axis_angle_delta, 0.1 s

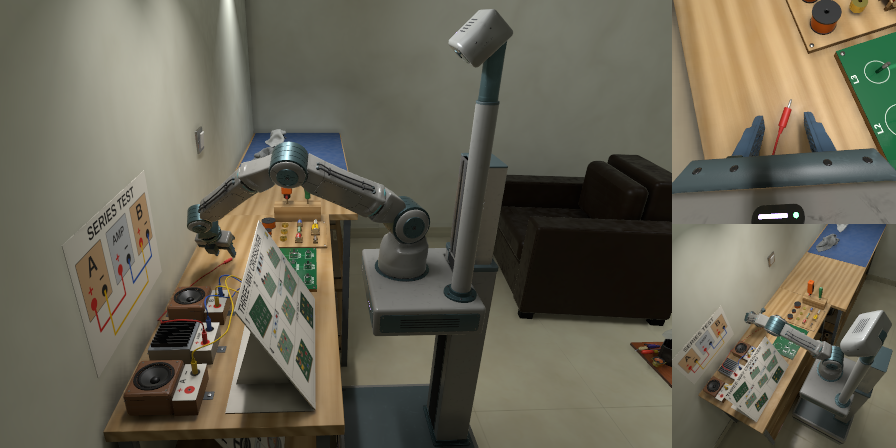R 629 -167 45, -16 -56 -82, -97 25 2, 50. Base. Camera 319 1203 779, -4 -91 -42, -100 4 1

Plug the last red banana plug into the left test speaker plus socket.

position: 0.0 0.4 0.0; rotation: -0.97 0.22 -0.06 12.8
base: 0.0 0.0 0.0
